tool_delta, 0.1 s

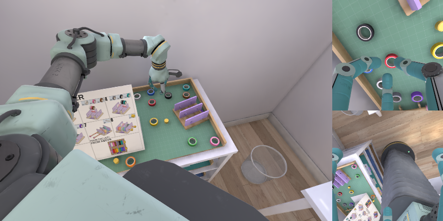R 440 142 30, 0 100 0, -58 0 -82, 142, tips 0 -82 147, 71 41 147, -71 41 147. L -33 562 577, -1 100 6, 36 6 -93, 24, tips 0 20 147, 17 -10 146, -17 -10 146. Base. Head 29 52. Camera 685, 0 79 62, 100 0 0

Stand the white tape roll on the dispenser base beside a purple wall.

R500500500i500500500m500500500 L449469522502500506500t500500499i500500500m500500500 B500500500 E499500
